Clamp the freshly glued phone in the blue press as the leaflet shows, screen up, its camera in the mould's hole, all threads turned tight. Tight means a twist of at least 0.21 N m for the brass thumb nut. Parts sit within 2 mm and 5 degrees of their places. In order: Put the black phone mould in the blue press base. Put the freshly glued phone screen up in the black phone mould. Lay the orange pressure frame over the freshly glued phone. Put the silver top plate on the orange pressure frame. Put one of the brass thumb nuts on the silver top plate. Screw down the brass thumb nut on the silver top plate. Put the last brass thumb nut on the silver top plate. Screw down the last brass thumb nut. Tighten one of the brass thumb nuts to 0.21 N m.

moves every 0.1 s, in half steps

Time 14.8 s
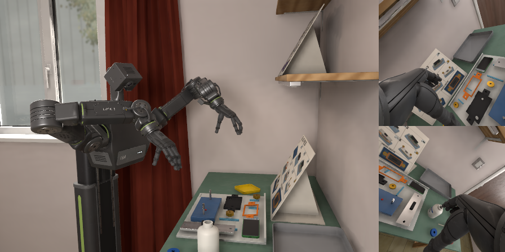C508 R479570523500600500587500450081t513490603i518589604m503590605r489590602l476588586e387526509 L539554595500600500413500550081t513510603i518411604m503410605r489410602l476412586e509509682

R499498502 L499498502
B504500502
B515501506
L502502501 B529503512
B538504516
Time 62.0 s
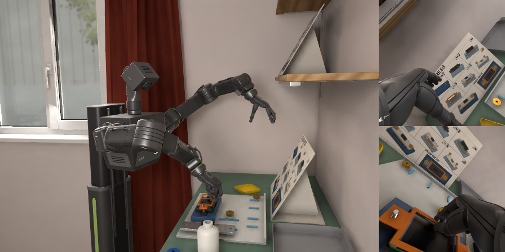C508 R522617567503600502593497464001t512531605i521544606m506546605r491536547l482535542e466543512 L580547623500600500411500545081t513510603i518411604m503410605r489410602l476412586e523518699

R497516501
R498514499
R498510499
hold
hold
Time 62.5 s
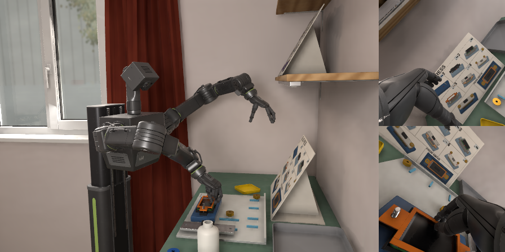C508 R522619567504600502593497464001t512531605i521544606m506546605r491536547l482535542e467545512 L580547624500600500411500545081t513510603i518411604m503410605r489410602l476412586e523518699

hold
Rt503512496i498495498m499496498
Rt501504499i499498500m500499500
Rt500499500i500501500m500501500
Rt500498500
Rt500498500i500503501m500501500
Rt500497500m500502500
Rt500494500i500508501m500506500r500499501l500499501
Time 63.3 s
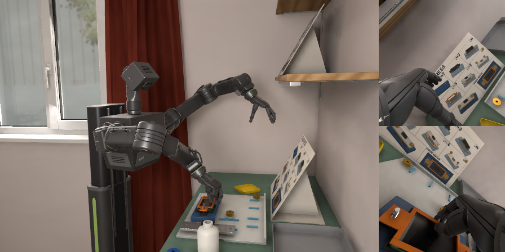C508 R522619567503600502593497464005t512530605i521546607m506549605r491536547l482535542e466545512 L580547624500600500411500545081t513510603i518411604m503410605r489410602l476412586e523518699

Rt500490500i499510499m500507500r500497503l501498502
Rt500489500i499509499m500504500r500499505l500499503
Rt500489500i500507499r500500504l500499503
Rt500490501i500501499r500500502l500499505
Rr500501503
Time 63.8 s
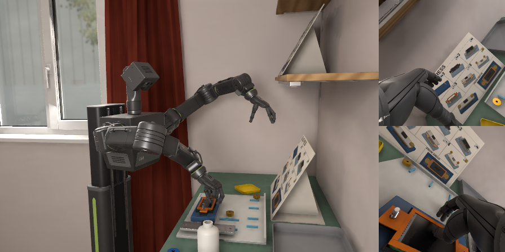C508 R522619567503600502593497464020t513523603i520556606m506554605r491534552l482533547e467545512 L581547624500600500411500545081t513510603i518411604m503410605r489410602l476412586e523518699

Rl501500503
Rr500500502
hold
Rt500495502r500500501
Rt500496502r500500501
hold
R496500501t500492501i500504500m500504500
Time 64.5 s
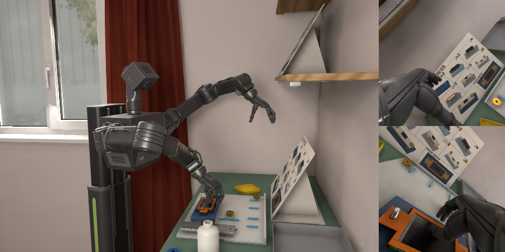C508 R522619567503600502593497464020t513522605i520555606m506554605r492534555l482533550e466545512 L580547624500600500411500545081t513510603i518411604m503410605r489410602l476412586e523518699

R496486501t500488500i500506500m500506500e499486502
R495466496501504498500t500488500e492470499
R494446483500518500500t500496500e490444505
R490440462500538500500t500504500e489422513
R485454437501564503500t500506500e492404527
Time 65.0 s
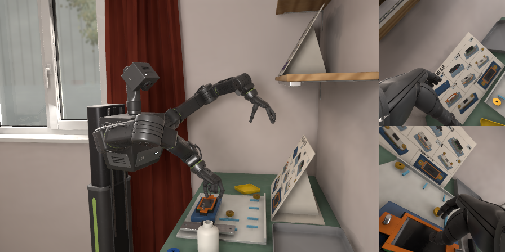C508 R521612564504600502590497456035t513513605i520561606m506560605r492534555l482533550e465537513 L580547623500600500411500545081t513510603i518411604m503410605r489410602l476412586e523518699

R482474417501586504500e500404540
R480488403501598504500t500503500e506408553
R480494399499604504500e509426552
R478496396499606504500e509444546
R476498397498604506500e509468533
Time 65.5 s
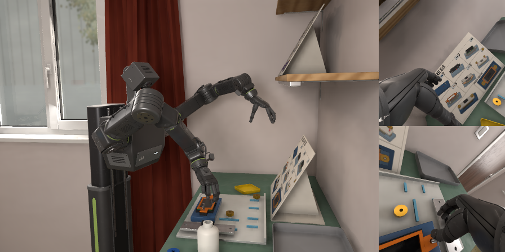C508 R517609545502600502540501409030t513518605i520561606m506560605r492534555l482533550e465519522 L581547624500600500411500545081t513510603i518411604m503410605r489410602l476412586e523518699

R476504402496600505500e515480529
R479512411497592503500e517500517
R484526432497570503500e519518507
R489534454497548501500e520530499
R492528476497524501500
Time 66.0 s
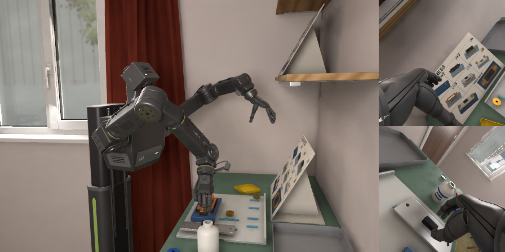C508 R514612527500600500481500402030t513518605i520561606m506560605r492534555l482533550e468519524 L581547624500600500411500545081t513510603i518411604m503410605r489410602l476412586e523518699

hold
hold
hold
hold
R499512497
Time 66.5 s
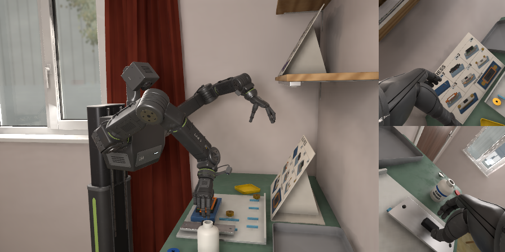C508 R513614526500600499477499403030t513518605i520561606m506560605r492534555l482533550e469521524 L580547624500600500411500545081t513510603i518411604m503410605r489410602l476412586e523518699

R499526497498500499500
R499536497
R496540499
R496536499
R496530499
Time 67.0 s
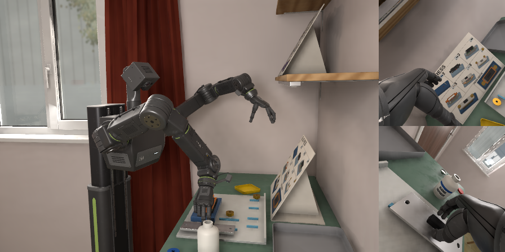C508 R513622526500600498476498403030t513518605i520561606m506560605r492534555l482533550e471525524 L581547623500600500411500545081t513510603i518411604m503410605r489410602l476412586e523518699

R498518499
hold
hold
hold
Rt500507500i500494500m500494500
Rt500513500i500488500m500488500
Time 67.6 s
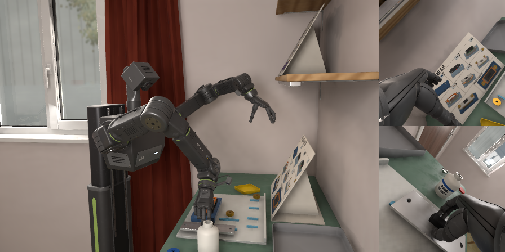C508 R513624526500600498476498403024t513521605i520557606m506557606r492534555l482533550e472527524 L580547624500600500411500545081t513510603i518411604m503410605r489410602l476412586e523518699

Rt500505499i500498499m499498499
Rt501512497i499494498m499494498r500500499l500500499
Rt502518493i499491497m499491496r500500498l500500498
Rt502522492i499488497m500489496r500500498
Rr500500498l501500498
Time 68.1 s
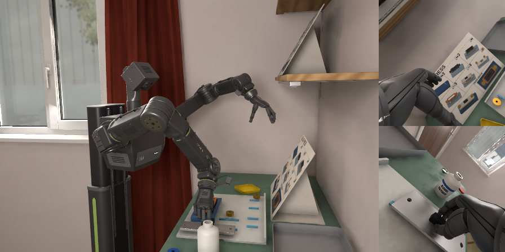C508 R513624526500600498476498403011t513528604i520552605m506552605r492534553l482533548e472527524 L580547623500600500411500545081t513510603i518411604m503410605r489410602l476412586e523518699

Rr500500498l501500498
Rr500500498
Rr500500498l500500498
hold
Rr500500498l500500498
hold
Rr500501498l500501498
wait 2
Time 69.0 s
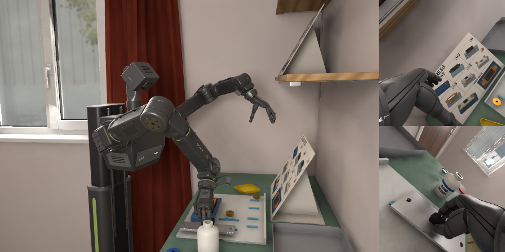C508 R513624526500600498476498403011t513528604i520552605m506552605r492535548l482534543e472527524 L580547624500600500411500545081t513510603i518411604m503410605r489410602l476412586e523518699

hold
Rr500501499l500501500
R498494499
R498486499
R498476499
R497464501
R496452501e486470503
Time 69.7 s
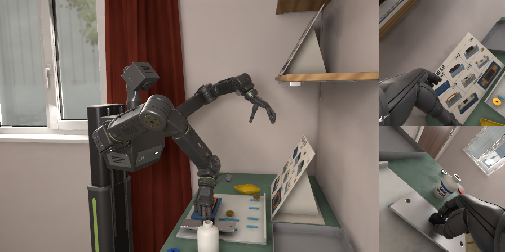C508 R513621526500600498477498403011t513528604i520551605m506552605r492536547l482535543e471525524 L581547623500600500411500545081t513510603i518411604m503410605r489410602l476412586e523518699

R496436501e479460505
R497426508500492500500e476446514
R500418523500474500500e471432526
R500428540500456500500e474434531
R499450555499442502500e478450524
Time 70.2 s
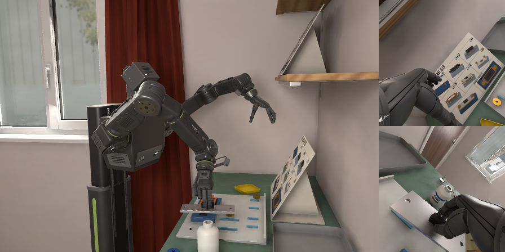C508 R514606529500600498489498401011t513528604i520551605m506552605r492536547l482535543e465512528 L581547623500600500411500545081t513510603i518411604m503410605r489410602l476412586e523518699

R500474564501432503500e483476506
R499490566501428503500
R501496566502426501500
R499498568502426501500
R499498568502428501500t503520492e489506483
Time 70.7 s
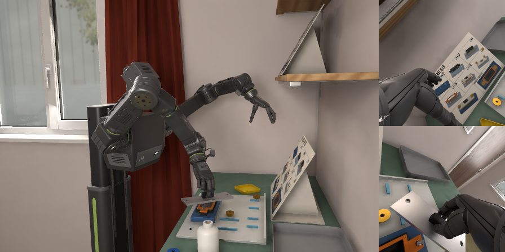C508 R514603543500600498541499409011t513528604i520551605m506552605r492536547l482535543e462508529 L581547623500600500411500545081t513510603i518411604m503410605r489410602l476412586e523518699

R499498568503428499500e489524466
R501498568503428499500e489530460
R501498566503426499500e491538456
R501498566502426501500e491544454
R501500566503426499500e492546457
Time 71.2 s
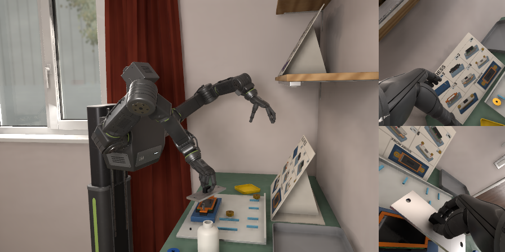C508 R515603558500600499583499444011t513528604i520552605m506552605r492536547l482535543e460514522 L581547623500600500411500545081t513510603i518411604m503410605r489410602l476412586e523518699

R500506559503434499500
R499516549503446499500
R498518535503462499500
hold
hold
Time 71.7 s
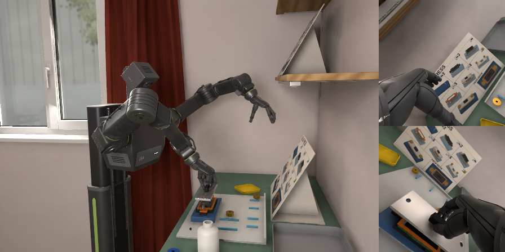C508 R515606568501600500598499478011t513528604i520552605m506552605r492536547l482535543e461520518 L581547624500600500411500545081t513510603i518411604m503410605r489410602l476412586e523518699

hold
hold
R496504499501502496500
R496508499502502494500
R496512499
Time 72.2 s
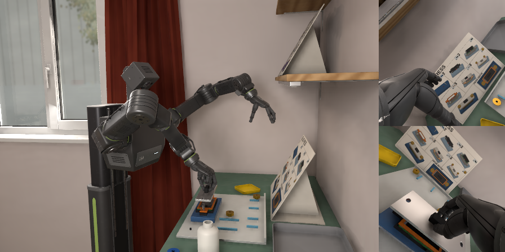C508 R515607568502600500598498478011t513528604i520552605m506552605r492536547l482535543e461521517 L580547624500600500411500545081t513510603i518411604m503410605r489410602l476412586e523518699

R496512499
R497508501501500498500
R497502501
hold
hold
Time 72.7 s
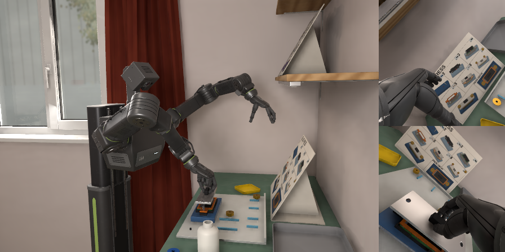C508 R515608568504600501598497478011t513528604i520552605m506552605r492536547l482535543e462523516 L581547624500600500411500545081t513510603i518411604m503410605r489410602l476412586e523518699

R496500499
R496504499
R496506499
R498506499
R498504499
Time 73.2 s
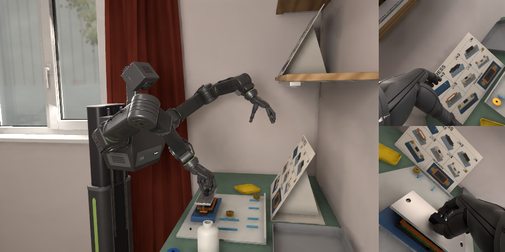C508 R515610568504600501598497478011t513528604i520552605m506552605r492536547l482535543e462524516 L581547623500600500411500545081t513510603i518411604m503410605r489410602l476412586e523518699

hold
hold
hold
R497504501
R497508501
R497512501
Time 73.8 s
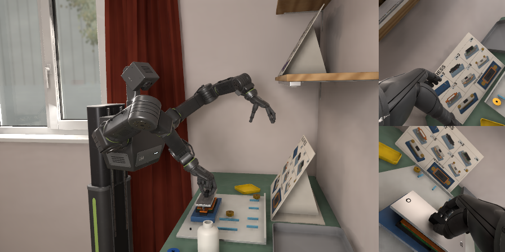C508 R515611568504600501598497478011t513528604i520552605m506552605r492536547l482535543e463525516 L580547624500600500411500545081t513510603i518411604m503410605r489410602l476412586e523518699

R498514499e505520493
R498514499e504530489
R496514499e502532488
R496512499
R496512501
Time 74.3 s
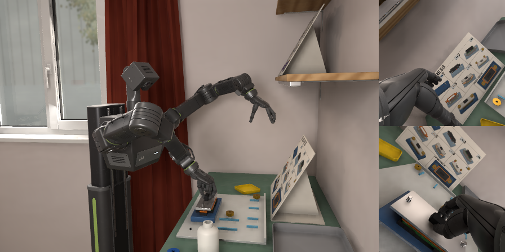C508 R515615568504600501597497478011t513528604i520552605m506552605r492536547l482535543e464530514 L581547623500600500411500545081t513510603i518411604m503410605r489410602l476412586e523518699

R497508501
hold
hold
R497504501500500500500t504519492i498489496
hold
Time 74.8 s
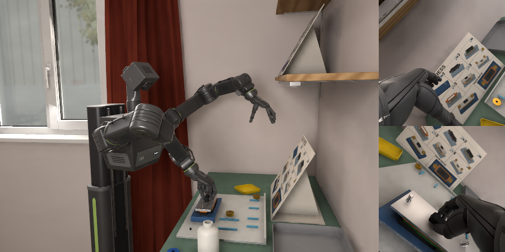C508 R515616568504600501597497478011t514528604i520552605m506552605r492536547l482535543e464532514 L581547623500600500411500545081t513510603i518411604m503410605r489410602l476412586e523518699

hold
R497498501t502515495i498492497m499493497
Rt501505499i499497499m500497499
R498498499t500499500i500501500m500501500
Rt500499500i501501500
Rt500499500i500502500m500502500
Rt500498500i500502500m500502500
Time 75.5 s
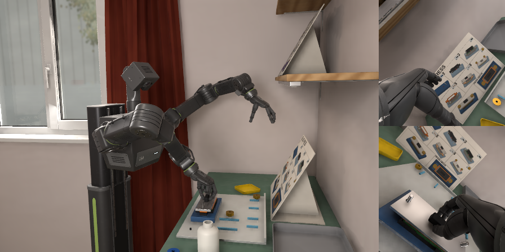C508 R515616568504600501598496478016t514526605i520554605m506554605r492536547l482535543e464532514 L580547624500600500411500545081t513510603i518411604m503410605r489410602l476412586e523518699

Rt500494500i500505500m500505500r500499501l500500501
Rr500499504l500499503
Rt499496500i500503500r500499503
Rm499501500r500499505l501498503
Rr500499504l501499503
